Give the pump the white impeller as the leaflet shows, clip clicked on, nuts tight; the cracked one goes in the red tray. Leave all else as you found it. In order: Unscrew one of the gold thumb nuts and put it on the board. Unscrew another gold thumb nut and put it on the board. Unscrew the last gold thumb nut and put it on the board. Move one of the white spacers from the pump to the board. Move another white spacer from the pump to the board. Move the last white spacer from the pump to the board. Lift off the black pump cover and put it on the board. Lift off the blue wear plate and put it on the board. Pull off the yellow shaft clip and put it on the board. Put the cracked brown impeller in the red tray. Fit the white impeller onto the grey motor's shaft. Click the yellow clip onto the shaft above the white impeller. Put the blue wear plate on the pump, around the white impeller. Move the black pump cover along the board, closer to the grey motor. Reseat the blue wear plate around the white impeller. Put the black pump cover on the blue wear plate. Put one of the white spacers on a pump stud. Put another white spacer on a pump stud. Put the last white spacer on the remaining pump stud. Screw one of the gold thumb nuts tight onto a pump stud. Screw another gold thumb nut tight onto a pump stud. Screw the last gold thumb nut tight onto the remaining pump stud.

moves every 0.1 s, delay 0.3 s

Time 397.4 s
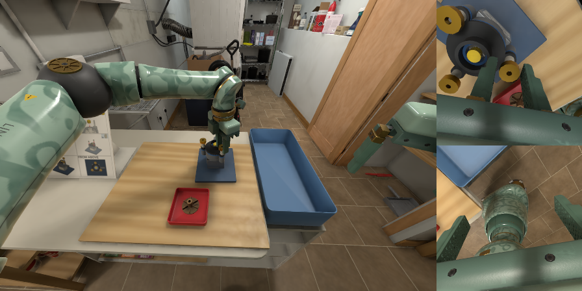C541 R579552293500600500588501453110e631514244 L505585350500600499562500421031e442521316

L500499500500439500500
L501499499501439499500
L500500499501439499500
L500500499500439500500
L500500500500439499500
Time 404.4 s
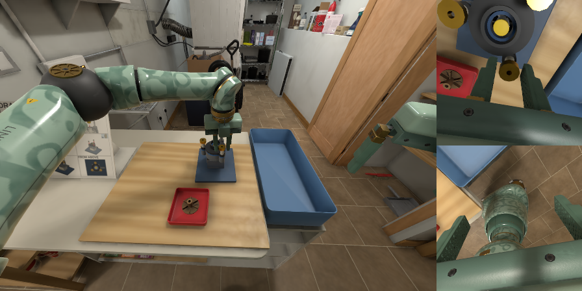C541 R579552293500600500588501453110e631514244 L505585349500600500598500522031e441523317

L500500499500439500500
L500500499500439500500
L500499499501439500500
L499499500501441499500
L499500500500449499500
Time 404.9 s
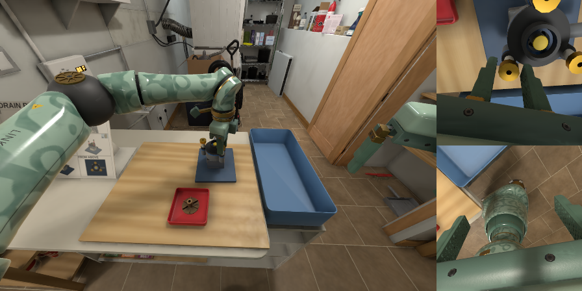C541 R579552293500600500588501453110e631514244 L505585349500600500511500599031e441526317

L500500499500459499487
L500499499500477500500
L500499499500492500500
hold
L500499499500503500495
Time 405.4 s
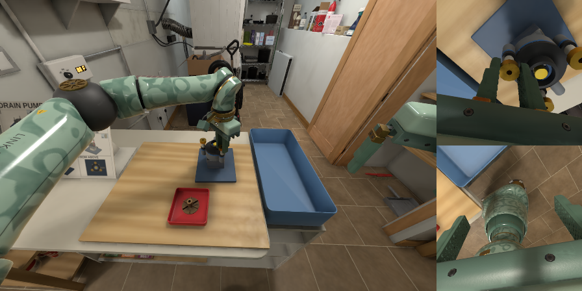C541 R579552293500600500588501453110e631514244 L505585349500600500437500577023e440529318

L500499499500516500500
L500499499500531500500
L500499499500546501500
L500499500500556501500
L500499500500560501500
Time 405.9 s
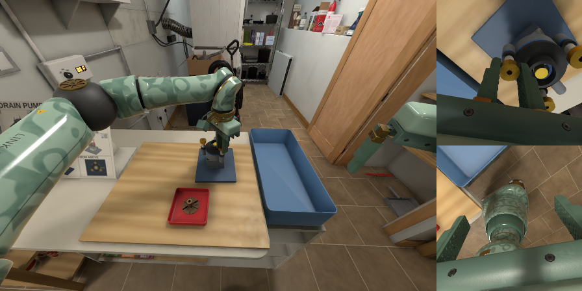C541 R579552293500600500588501453110e631514244 L505585349500600500447500585022e440529318

L500499500500561501500
L499499500500561501500
L500499500500561501500
L500499500500561501500
L500499500500561501500
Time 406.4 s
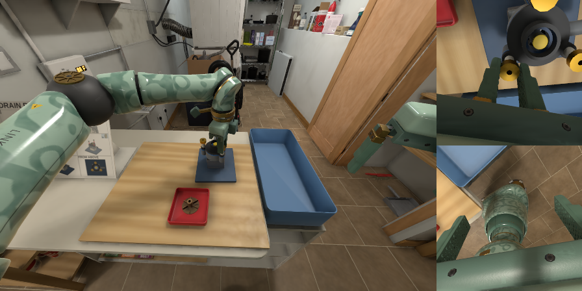C541 R579552293500600500588501453110e631514244 L505585349500600500556500583022e440525317

L500499500500561501500
L500499500501561501500
L500499500501561501500
L500499501500561501500
L500499500500561501500
